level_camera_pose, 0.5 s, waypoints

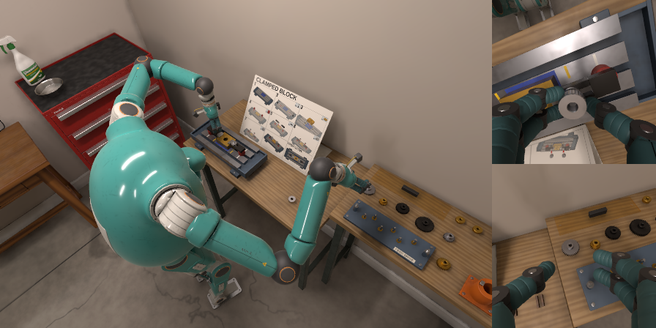R 279 836 579, 61 72 34, 49 0 -87, 41, tips 0 -30 145, 12 29 146, -12 29 147. L -249 945 990, 0 100 0, -35 0 94, 21, tips 0 20 145, 12 -18 146, -12 -18 147. Base. Camera 1066, -9 78 62, 99 11 0
R570709395561572534549500413041t500500500i500500500m500500500 L438736498500600500465500594021t500500500i500500500m500500500 B500500500

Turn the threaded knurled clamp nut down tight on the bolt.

R570709395561572534549500413042t500499500 L438736497500600500569500573006t500485494i500511496m500514495
